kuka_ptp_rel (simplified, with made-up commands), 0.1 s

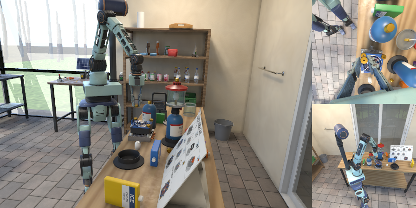R joints -12 24 18 118 -11 40 -133, 402 189 204, -1 0 -100, 18 98 0, 25. Torso joints 445. Base. Camera 1715 -202 573, -90 36 -26, 37 93 3

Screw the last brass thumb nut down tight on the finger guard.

PTP_REL {A1 1.83, A2 2.62, A3 -0.19, A4 -2.41, A5 -1.11, A6 -0.02, A7 -3.41}
GRIP(18.2)
